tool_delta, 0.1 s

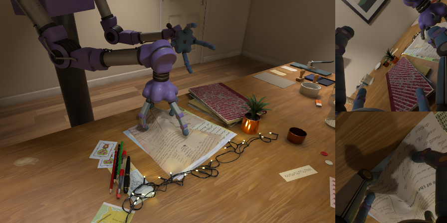R -25 487 732, -3 100 3, 71 5 -70, 135, tips 0 -15 179, 73 -1 179, 0 139 161, -72 1 179. L 121 282 1030, 26 7 -96, -97 2 -26, 195, tips 0 110 179, 110 0 179, 0 -110 179, -110 0 179. Camera 505, 1 52 85, 100 -2 0

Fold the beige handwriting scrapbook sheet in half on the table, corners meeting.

R501501490487500500499t500500500i504500501m500501499r500499501 L500500500
